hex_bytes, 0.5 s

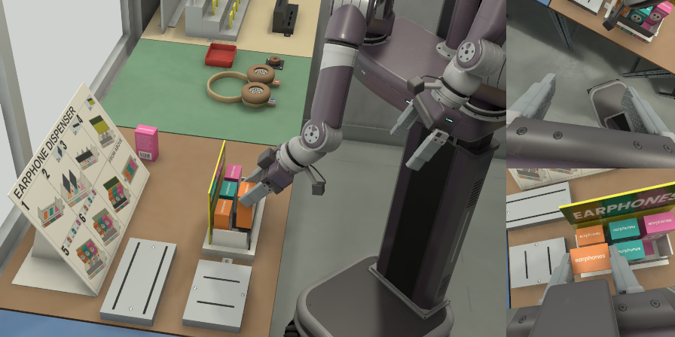R 37 965 1115, -62 78 10, 15 0 99, 51. L 344 794 1069, -43 90 -6, -14 0 99, 94. Base. Camera 1958, 3 63 78, 100 -5 0

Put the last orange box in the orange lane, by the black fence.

8058058A18008008007BB800800800800800800000800800800
